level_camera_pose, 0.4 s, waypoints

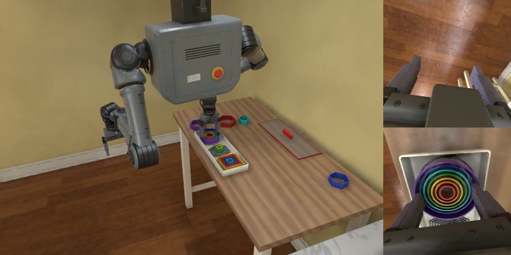R 61 842 1369, 0 100 0, 89 0 45, 86. L -394 781 1147, 0 100 0, 91 0 41, 94. Base. Camera 1753, -2 51 86, 100 5 0
R515710592500600500589500545086 L402695537500600500591500541094 B500500500

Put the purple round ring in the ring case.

R515712592500600500589500546079
